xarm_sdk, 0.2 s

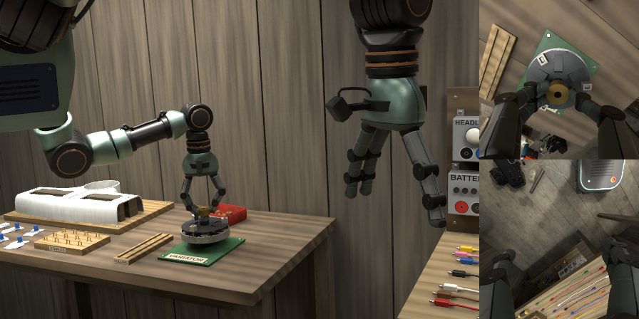R 447 -431 1121, 0 0 -100, 0 100 0, 126, tips 0 -75 146, 12 74 147, -12 74 147. L 466 361 908, 0 0 -100, 92 -39 0, 23, tips 0 20 145, 12 -20 146, -12 -20 146. Base. Camera 28 -982 1323, 37 91 -21, 92 -39 -7
right.set_servo_cartesian([447.2, -431.1, 1120.9, 179.9, -0.1, -180.0])
right.set_gripper_position(850)
right.move_thumb(0.0, -74.9, 145.6)
right.move_index(11.5, 73.6, 146.7)
right.move_middle(-11.5, 73.6, 146.7)
left.set_servo_cartesian([466.2, 361.1, 907.5, 180.0, 0.2, 67.3])
left.set_gripper_position(157)
left.move_thumb(0.0, 20.2, 144.9)
left.move_index(11.5, -20.1, 146.3)
left.move_middle(-11.5, -20.1, 146.3)
base.move(0.0, 0.0, 0.0)

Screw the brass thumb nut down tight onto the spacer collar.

right.set_servo_cartesian([447.1, -431.0, 1121.0, 179.9, 0.0, -180.0])
left.set_servo_cartesian([465.4, 361.0, 907.6, 180.0, -0.2, 43.4])
left.set_gripper_position(58)
left.move_thumb(0.0, -6.3, 132.3)
left.move_index(11.5, 0.5, 138.3)
left.move_middle(-11.5, 1.0, 138.3)
